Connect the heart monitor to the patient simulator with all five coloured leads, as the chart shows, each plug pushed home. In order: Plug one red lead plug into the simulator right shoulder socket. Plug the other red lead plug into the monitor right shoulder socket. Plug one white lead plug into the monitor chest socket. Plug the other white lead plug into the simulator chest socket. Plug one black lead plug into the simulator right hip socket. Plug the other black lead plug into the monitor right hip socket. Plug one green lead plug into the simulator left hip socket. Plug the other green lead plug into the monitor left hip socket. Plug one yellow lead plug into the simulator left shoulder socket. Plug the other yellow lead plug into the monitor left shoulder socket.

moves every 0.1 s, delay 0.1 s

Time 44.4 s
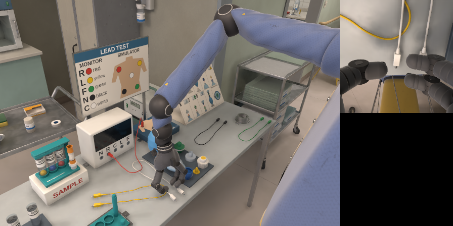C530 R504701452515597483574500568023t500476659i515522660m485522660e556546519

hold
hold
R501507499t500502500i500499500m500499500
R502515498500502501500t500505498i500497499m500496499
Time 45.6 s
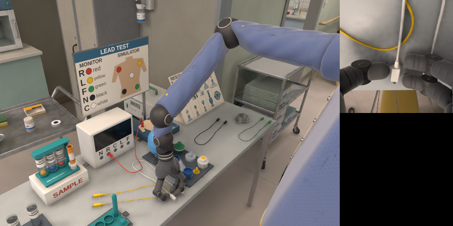C530 R505711452514597482575501566017t500480658i515519659m485519660e558559521

Rt500505501i500496501m500496501
Ri500495500m500495500
Rt500504500i500495500m500495500
Rt500503500i500495500m500495500
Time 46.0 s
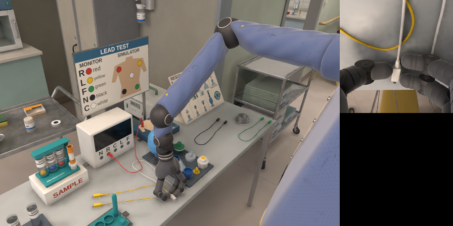C530 R505711452514597482575501566008t500484659i515515660m485515660e558559521

Rt500503500i500495500m500495500
Rt500498500i500495500m500500499
Rt500503498i500497499m500496498
hold
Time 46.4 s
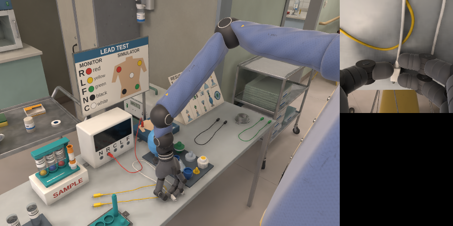C530 R505711452514597482575501566005t500484659i515510661m485513660e558559521

Ri500498498
hold
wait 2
Rt500504498
hold
